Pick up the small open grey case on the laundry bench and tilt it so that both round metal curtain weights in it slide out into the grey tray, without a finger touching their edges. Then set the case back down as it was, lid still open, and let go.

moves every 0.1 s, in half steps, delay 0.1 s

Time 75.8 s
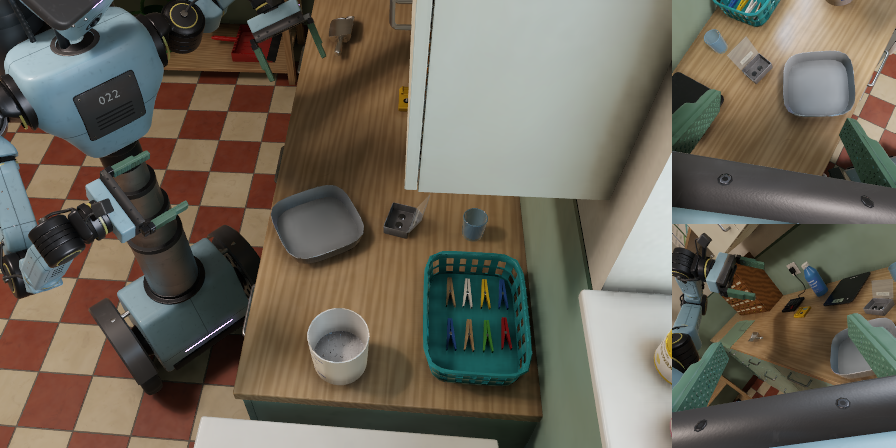C551 R410714451573507568561540431110e328768438 L468716528538573444408531478110e452699630

hold
L511506492500494502500
L532518481501486506500
L546530471502480512500
L556540466502474514500e584602411
L559550461502470514500e583620393
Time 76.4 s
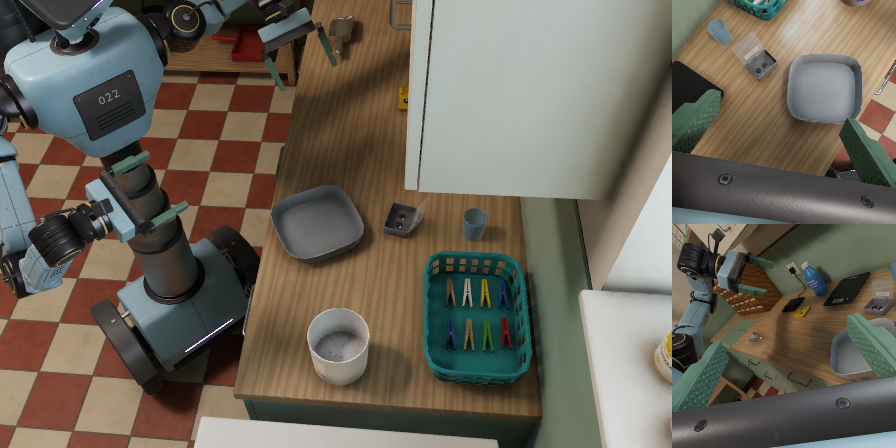C551 R410714451573507568561540431110e328768438 L477722523540576450410525465110e465710618

L564558454502470514500e556598401
L566560452502470514500e536574414
L566566452504470514500e525560422
L567570450504468512500
L567570450502468512500
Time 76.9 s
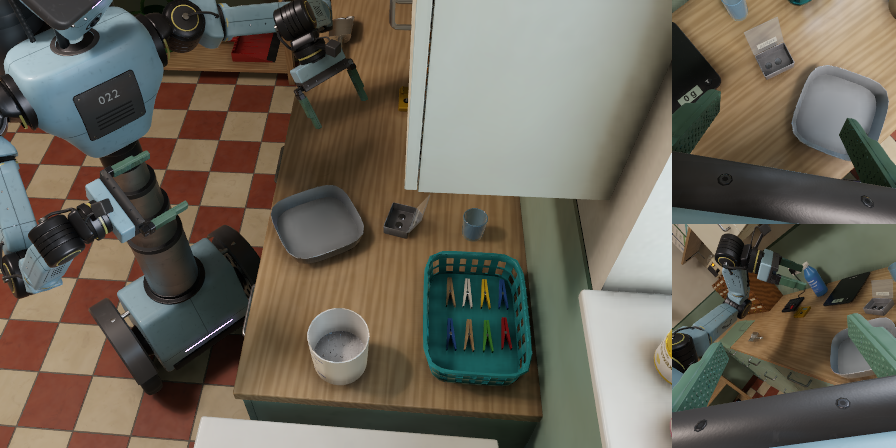C551 R410714451573507568560540431110e328768438 L495738510542583463421514441110e475731595

L563570450502470514500
L562572452502470514500
L562574452502470512500
L560576453502470512500
L554578456500468512500
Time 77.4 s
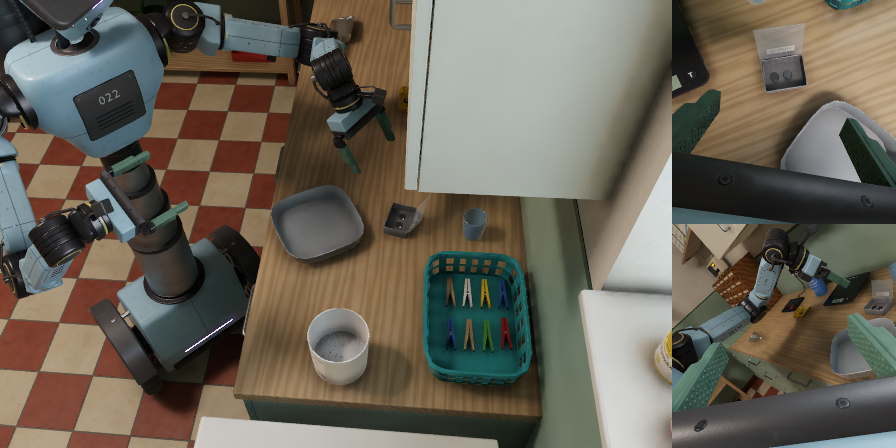C551 R410714451573507568560540431110e328768438 L511758497540589476439506421110e476741577

L549580460500468512500
L541580466502470512500
L532578473502470512500
L520572483499474510500
L505566495499480508500
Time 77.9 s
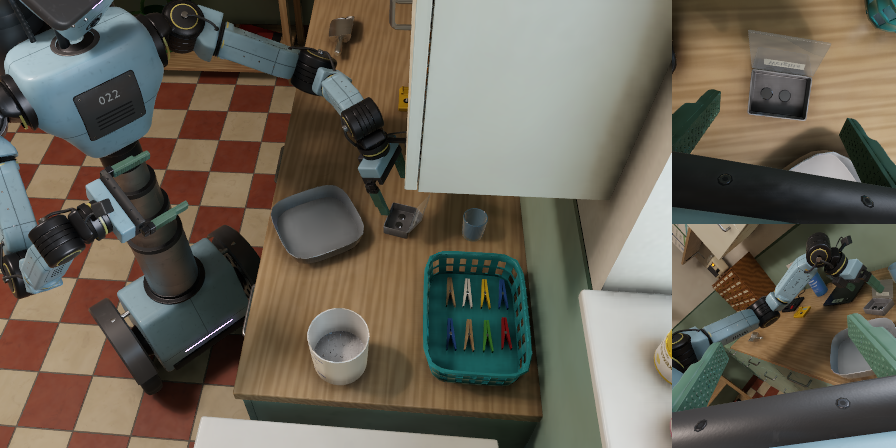C551 R410714451573507568560540431110e328768438 L521780489534593487463501407110e473747562

L496552503501488504500
hold
L500506500
L500498500500500500500
hold
hold
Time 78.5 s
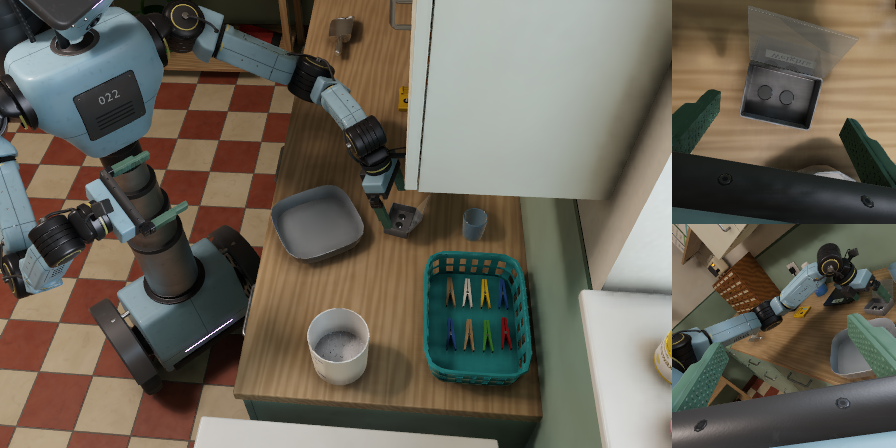C551 R410714451573507568561540431110e328768438 L520786489532594489468500405110e472749562

L500500500
L500502500
L500520502
L501540504500502500490
L505548503
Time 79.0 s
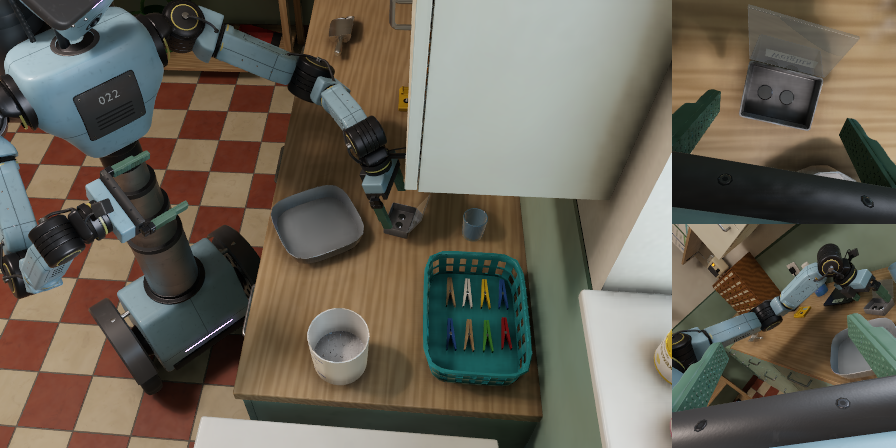C551 R410714451573507568561540431110e328768438 L520789489532594489468500405110e471750562

L506546501
L506536499
L506522497
L504510497
hold
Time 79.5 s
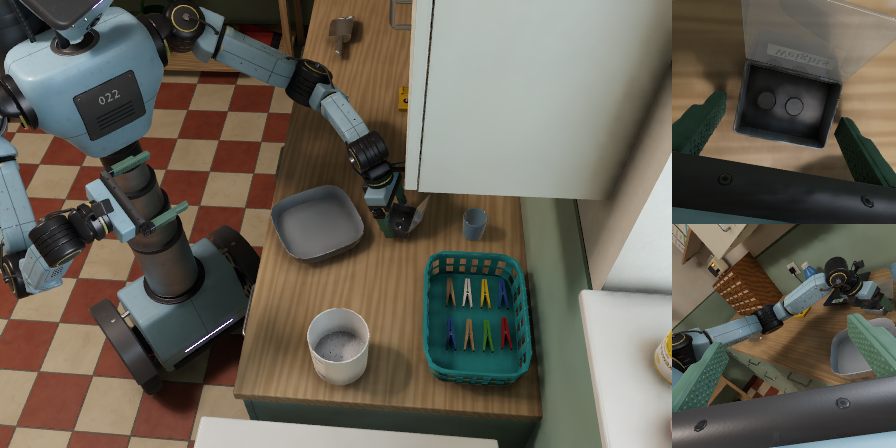C551 R410714451573507568561540431110e328768438 L521799489532594489467500406100e470753562

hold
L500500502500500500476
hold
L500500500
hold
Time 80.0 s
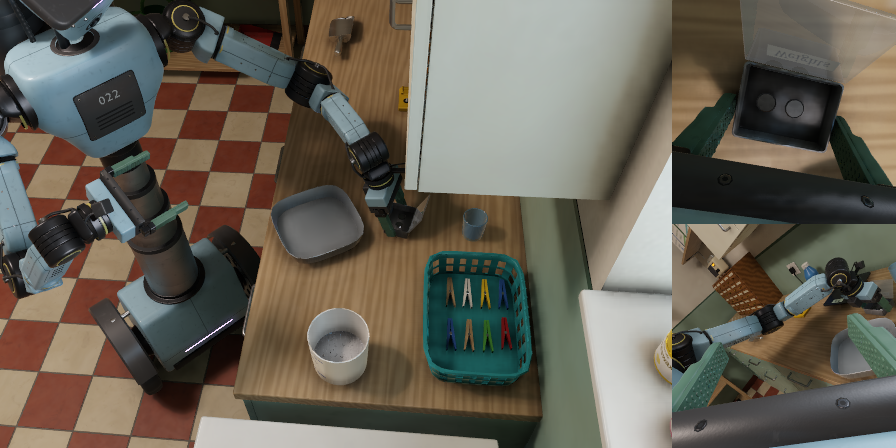C551 R410714451573507568561540431110e328768438 L522799489532594489467500406080e470753562

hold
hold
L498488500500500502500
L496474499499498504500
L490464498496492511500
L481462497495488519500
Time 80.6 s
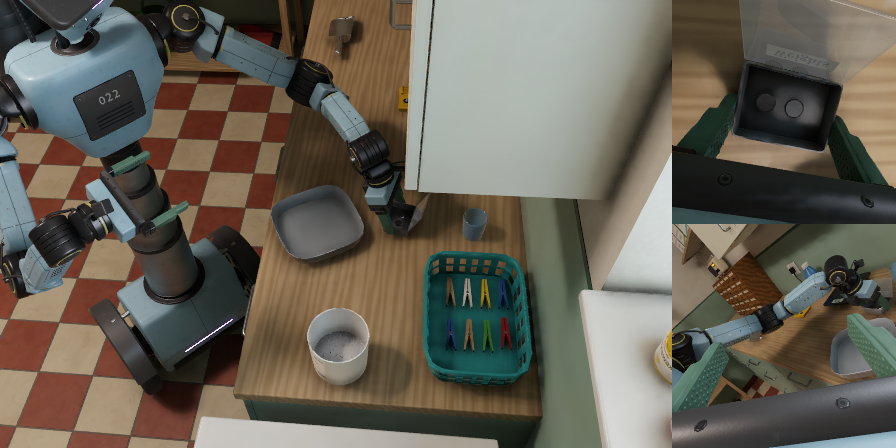C551 R410714451573507568561540431110e328768438 L521795489530595488468499405080e471751562

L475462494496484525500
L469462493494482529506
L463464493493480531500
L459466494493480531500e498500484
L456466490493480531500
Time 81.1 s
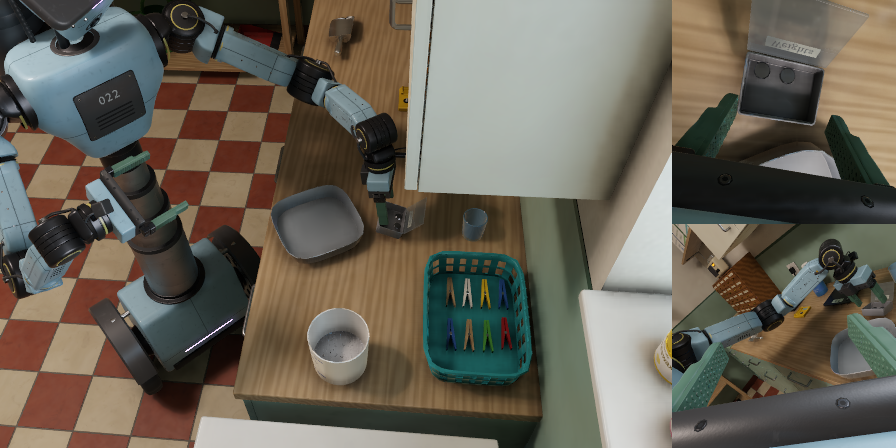C551 R410714451573507568561540431110e328768438 L513785488508599485486487402081e471749558

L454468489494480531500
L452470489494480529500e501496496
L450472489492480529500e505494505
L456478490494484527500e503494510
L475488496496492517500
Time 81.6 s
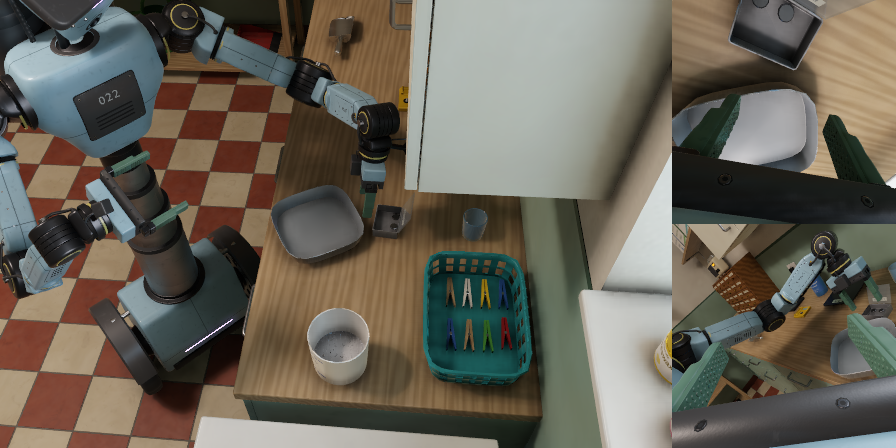C551 R410714451573507568561540431110e328768438 L500777485484596478510479403077e472748557

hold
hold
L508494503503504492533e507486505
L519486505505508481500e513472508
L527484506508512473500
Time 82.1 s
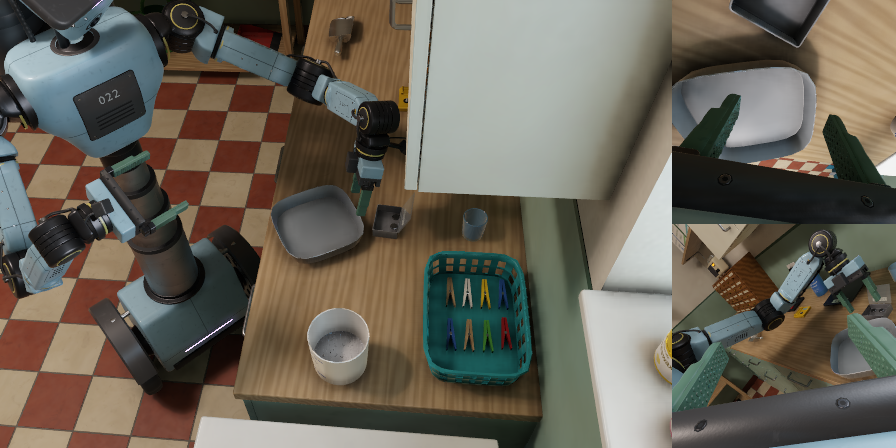C551 R410714451573507568561540431110e328768438 L499776485484596478510480403090e473745559

L531488507509514468500
L533494507509516468500
L536500509509516468500
L534508509509514468500
L531516507509514468500
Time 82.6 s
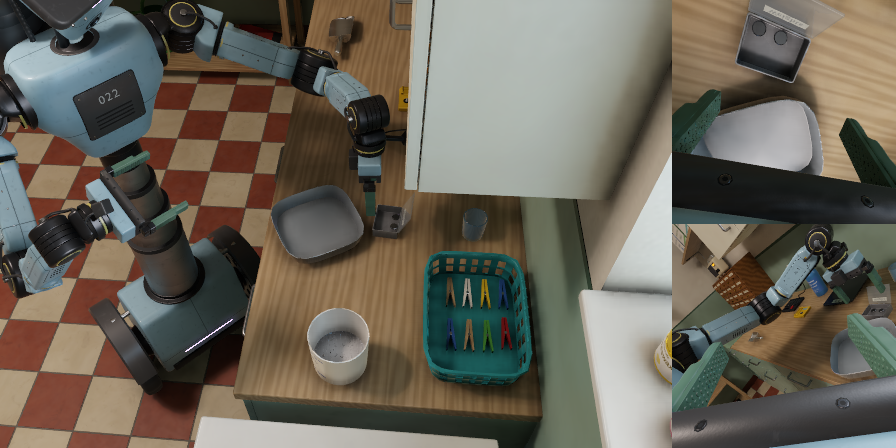C551 R410714451573507568561540431110e328768438 L508774487510599487492488401110e475742560

L527526506509514468500
L519536507510512470500
L507548507507508479500
L497554505504506489500
L496536501501502496500
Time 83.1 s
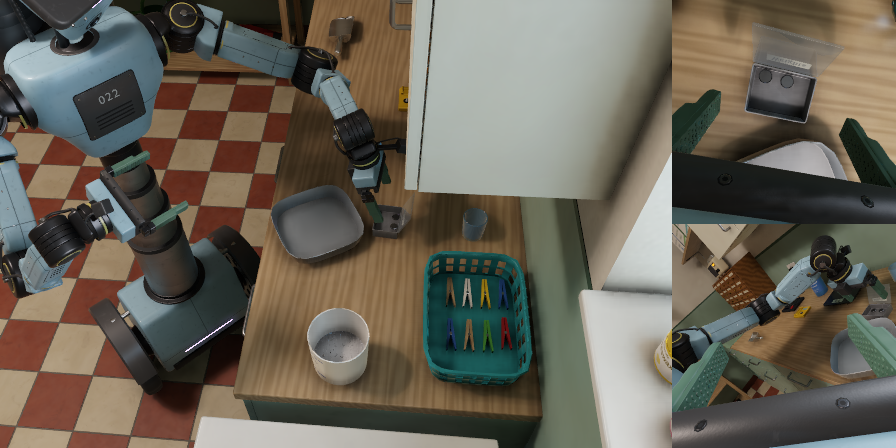C551 R410714451573507568561540431110e328768438 L513783489532594493480499402110e474745563

L498512500500500498500
hold
L500500500
L500504500
L500522500
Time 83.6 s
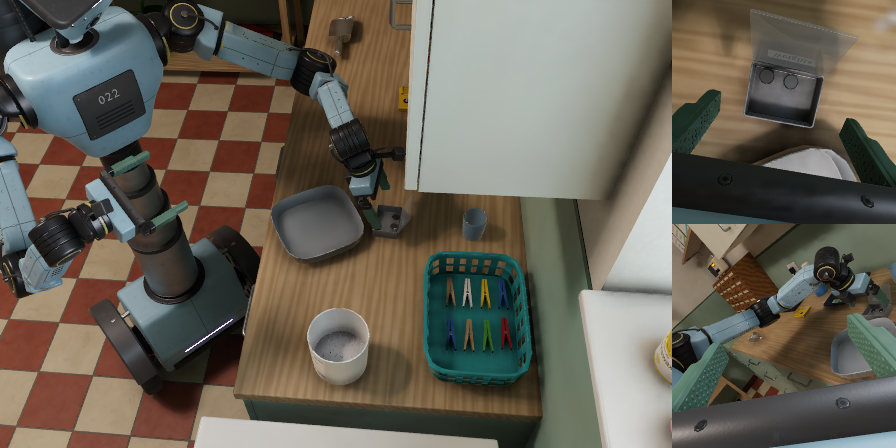C551 R410714451573507568561540431110e328768438 L512786489533594493479500402110e473746564

L500542500500498500490
L504552499
L508546499500498500500
L506534499
L504520497
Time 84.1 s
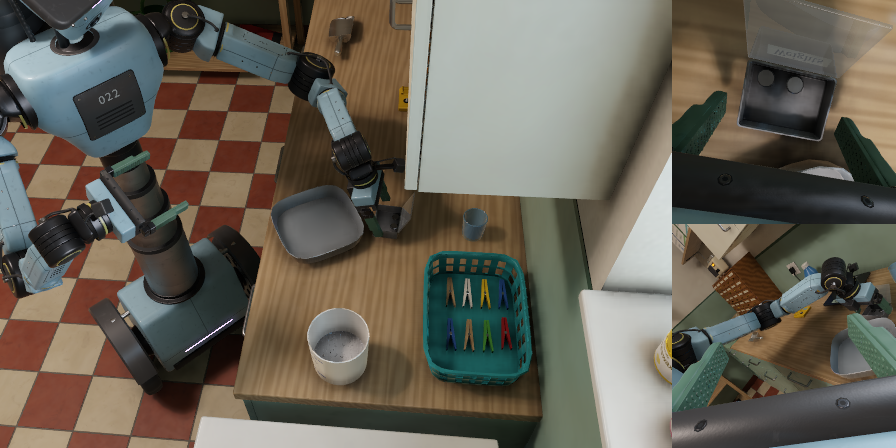C551 R410714451573507568561540431110e328768438 L513797489533594493480500402100e472750563

L504510499
hold
hold
L500500500500500500477
hold
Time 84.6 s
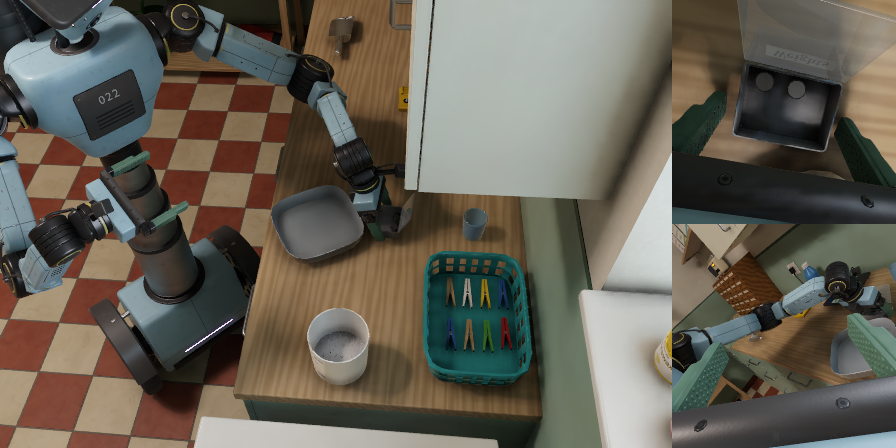C551 R410714451573507568561540431110e328768438 L514799489533594493480500402100e471750563

hold
hold
hold
hold
L502486500500498502497
L502472500499496506500
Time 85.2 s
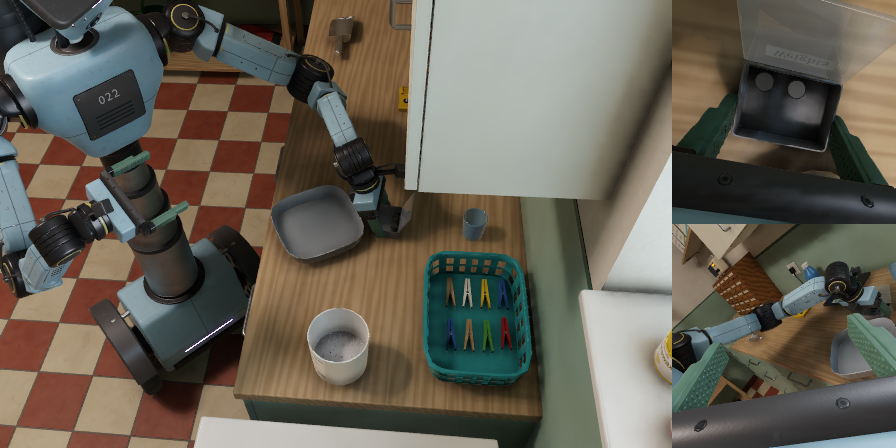C551 R410714451573507568561540431110e328768438 L514799489533594493480500402080e472750563

L504462497496494513500
L504458497493490519500
L497456494492484525500
L489460494490482530500
L479462493491480532500
